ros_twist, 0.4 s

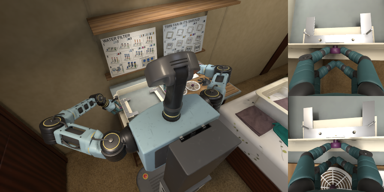R 470 -282 46, -8 38 -92, 99 -5 -11, 19, tips 19 -17 130, 19 18 131, -19 6 127, -19 -5 127. L 486 139 42, 8 -52 -85, -99 3 -11, 19, tips 18 16 130, 19 -19 131, -19 -6 127, -19 6 127. Base. Camera -188 204 828, 64 -27 -72, -44 -90 -6

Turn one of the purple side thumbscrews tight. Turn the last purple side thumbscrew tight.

right_twist: {linear: {x: -0.001, y: -0.005, z: -0.004}, angular: {x: 0.04, y: 0.82, z: 0.01}}
right_gripper: {position: 0.004}
right_thumb: {thumb_x: 0.000, thumb_y: -0.027, thumb_z: 0.010}
right_index: {index_x: 0.000, index_y: 0.039, index_z: 0.016}
right_middle: {middle_x: 0.000, middle_y: 0.017, middle_z: 0.009}
right_ring: {ring_x: 0.000, ring_y: -0.018, ring_z: 0.008}
left_twist: {linear: {x: 0.012, y: 0.007, z: -0.004}, angular: {x: -0.04, y: -0.81, z: -0.01}}
left_gripper: {position: 0.005}
left_thumb: {thumb_x: 0.000, thumb_y: 0.022, thumb_z: 0.008}
left_index: {index_x: 0.000, index_y: -0.039, index_z: 0.016}
left_middle: {middle_x: 0.000, middle_y: -0.016, middle_z: 0.008}
left_ring: {ring_x: 0.000, ring_y: 0.016, ring_z: 0.008}
cmd_vel: {linear: {x: 0.000, y: 0.000}, angular: {z: 0.000}}
